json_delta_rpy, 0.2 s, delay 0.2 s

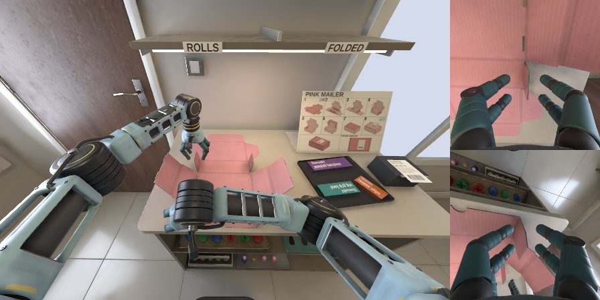R 337 120 79, 28 30 -91, -33 92 21, 34, tips 19 -25 131, 19 25 131, -19 25 131, -19 -25 131. L 610 123 85, 0 0 -100, 1 100 0, 45, tips 18 31 131, 19 -31 131, -19 -31 131, -19 31 131. Base. Head 0 41. Camera 138 1 525, 75 0 -66, 0 -100 0

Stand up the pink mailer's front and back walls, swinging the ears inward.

{"right": {"position": {"x": 1.4, "y": 3.9, "z": -16.8}, "grip": 0.21, "thumb": {"thumb_x": 0.0, "thumb_y": 2.0, "thumb_z": 0.0}, "index": {"index_x": 0.0, "index_y": -1.0, "index_z": 0.0}, "middle": {"middle_x": 0.0, "middle_y": -2.0, "middle_z": 0.0}, "ring": {"ring_x": 0.0, "ring_y": 1.0, "ring_z": 0.0}}, "left": {"position": {"x": 1.1, "y": 1.2, "z": -14.6}, "rotation": {"roll": 0.0, "pitch": 0.0, "yaw": -0.5}}}
